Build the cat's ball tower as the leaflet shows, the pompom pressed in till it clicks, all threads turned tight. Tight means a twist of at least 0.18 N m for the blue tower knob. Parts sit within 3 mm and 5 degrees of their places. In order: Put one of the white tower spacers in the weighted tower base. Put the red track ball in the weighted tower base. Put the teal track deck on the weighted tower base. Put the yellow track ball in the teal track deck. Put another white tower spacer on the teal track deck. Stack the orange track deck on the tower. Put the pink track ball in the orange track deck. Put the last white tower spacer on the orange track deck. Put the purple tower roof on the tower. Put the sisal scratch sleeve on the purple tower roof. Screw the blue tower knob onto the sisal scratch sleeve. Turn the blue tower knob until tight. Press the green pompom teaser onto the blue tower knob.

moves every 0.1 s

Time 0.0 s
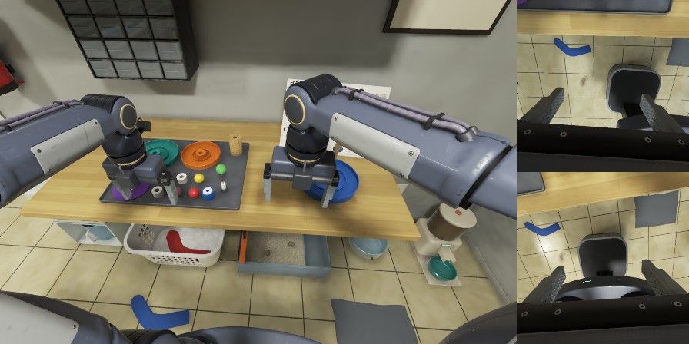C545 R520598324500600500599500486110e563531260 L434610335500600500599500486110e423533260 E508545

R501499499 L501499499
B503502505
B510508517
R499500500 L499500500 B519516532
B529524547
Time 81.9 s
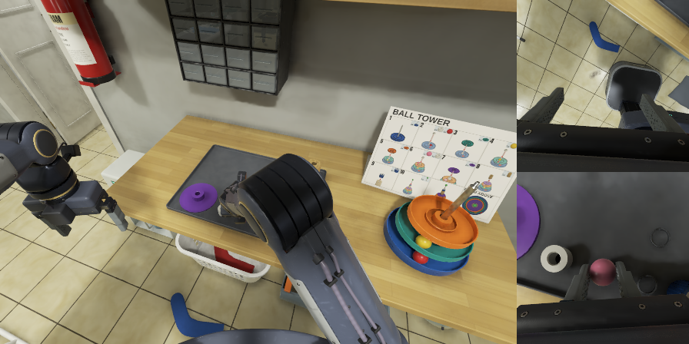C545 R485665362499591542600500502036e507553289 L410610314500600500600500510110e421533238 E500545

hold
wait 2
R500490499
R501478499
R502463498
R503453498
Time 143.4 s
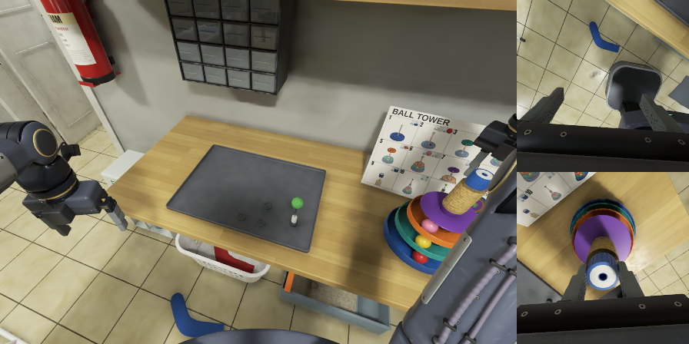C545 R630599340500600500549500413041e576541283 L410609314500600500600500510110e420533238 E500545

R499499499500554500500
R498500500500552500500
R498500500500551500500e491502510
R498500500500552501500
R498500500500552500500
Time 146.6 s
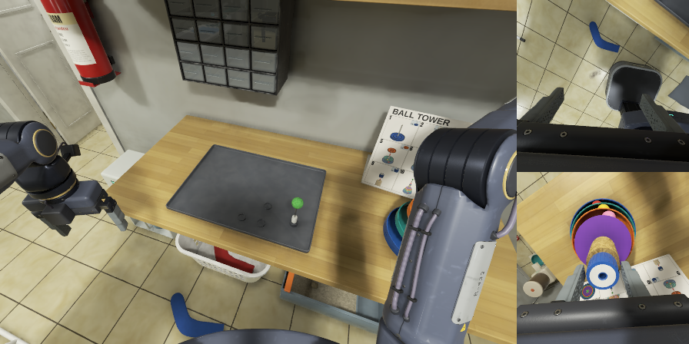C545 R630599339500600500427500568051e564547298 L410609314500600500600500510110e420533238 E500545

R499500499501478500500
R499499500501458500500
R499499500500449500500
R500499499500448500500
R500499499500448500500
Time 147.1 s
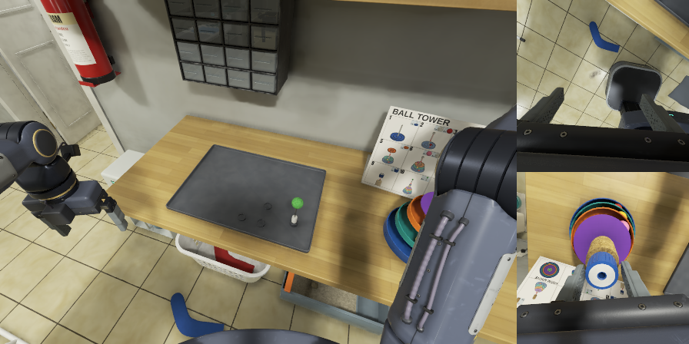C545 R630599340500600500400500493051e567544293 L410609313500600500600500510110e420533238 E500545

R500499498500447500500
R500499499500448500500
R500500499501449500500e505498493
R500500499501448500500
R499499499500447500500
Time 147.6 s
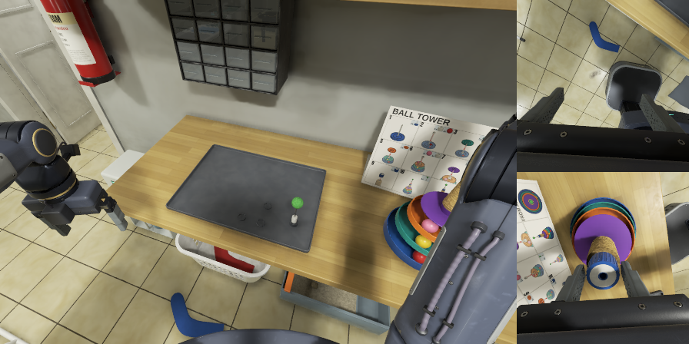C545 R630599340500600500453500412051e571542288 L410609314500600500600500510110e420533238 E500545

R500499499500449500500
R500499499500448500500
R499499499500447500500
R499499499500448500500
R500499498500449500500
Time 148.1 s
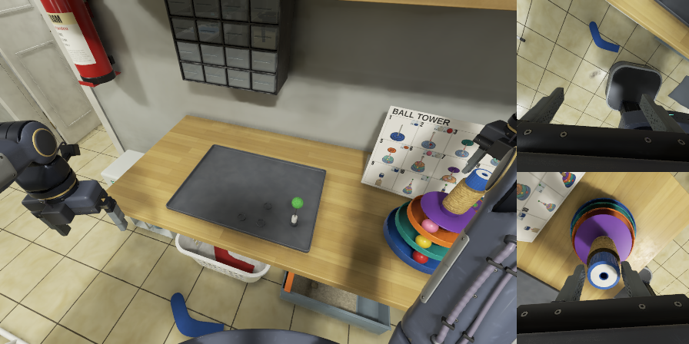C545 R630599340500600500548500412051e575541284 L410609314500600500600500510110e420533238 E500545

R500499499500448500500
R500499499500448500500
R500500499500448500500
R499500499501448500500
R499499499501447500500e503499497
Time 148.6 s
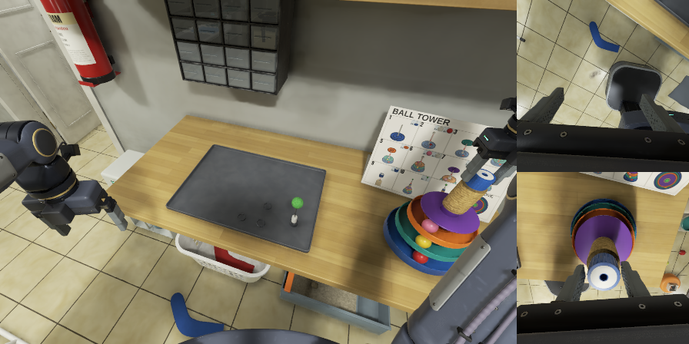C545 R630599340500600500600500492051e579541280 L410609314500600500600500510110e420533238 E500545

R500499499500447500500
R500499499500447500500
R500499499500448500500
R500499498500447499500
R499499499501448500500
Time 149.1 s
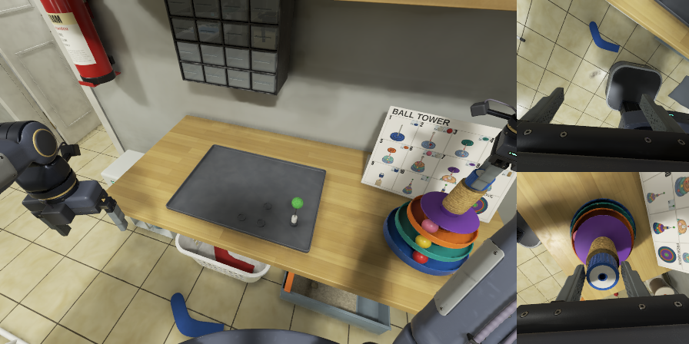C545 R630599340500600500560500580051e581541278 L410609314500600500600500510110e420533238 E500545

R499499499501448500500
R500499499500448500500
R500499499500448500500
R500500499500448500500
R500499498501451499500
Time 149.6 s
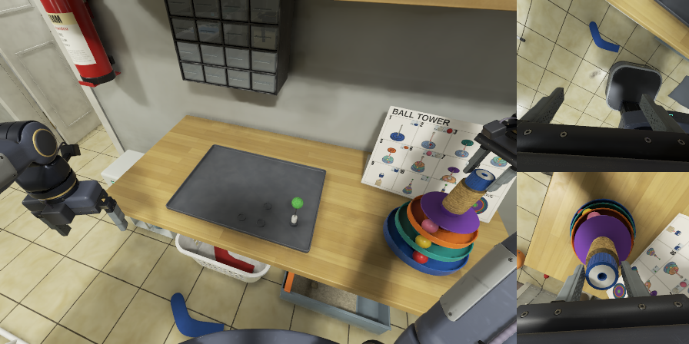C545 R630599340500600500465500594051e584542276 L410609314500600500600500510110e420533238 E500545

R499499499501467500500
R499499499500488500500
hold
R500499499500501500485
hold
